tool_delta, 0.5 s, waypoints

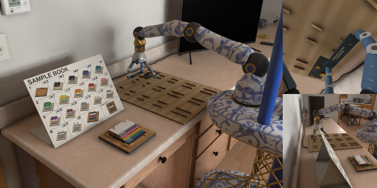R -6 670 1585, 0 100 1, -77 0 63, 142, tips 0 -112 126, 61 31 149, -61 31 149. Base. Camera 1492, 0 45 89, 100 -1 0

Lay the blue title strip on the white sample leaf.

R500500483500500500493t500500500i483498502m517497502 B500500500
